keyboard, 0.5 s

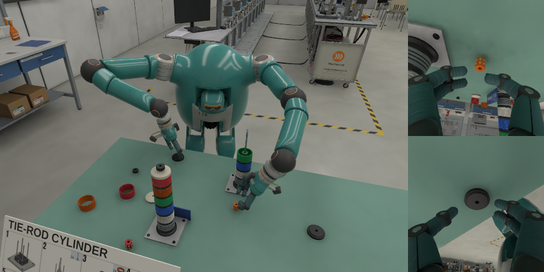R -115 704 971, 24 96 13, -47 0 88, 64, tips 0 -41 141, 12 40 142, -12 40 142. L 131 701 680, -47 86 17, -18 9 -98, 27, tips 0 23 129, 12 -22 131, -12 -22 131. Base. Camera 746, 0 54 84, 100 -1 0

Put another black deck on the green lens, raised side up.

R> a1 f11 w1 q1 x1 thumb 0 1 -2 index 0 -2 -3 middle 0 -1 -3
